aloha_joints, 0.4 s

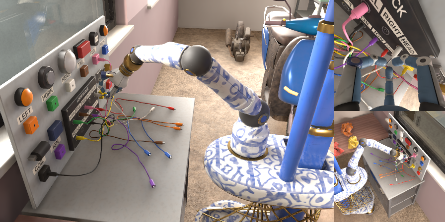R joints -33 45 -71 95 82 50 5, 679 -115 150, 64 -1 -77, 25 -94 22, 15, tips 0 -16 132, 13 7 132, -14 8 132. Torso joints 420. Base. Camera 264 972 742, 11 -85 -51, -99 -13 1
[-0.571, 0.780, -1.247, 1.662, 1.428, 0.877, 0.079, 0.11, 0.000, -0.016, 0.132, 0.013, 0.007, 0.132, -0.014, 0.008, 0.132, 0.420, 0.000, 0.000, 0.000]

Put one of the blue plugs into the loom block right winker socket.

[-0.634, 0.669, -1.331, 1.667, 1.174, 1.088, -0.165, 0.11, 0.000, -0.016, 0.133, 0.013, 0.007, 0.132, -0.014, 0.007, 0.133, 0.420, 0.000, 0.000, 0.000]
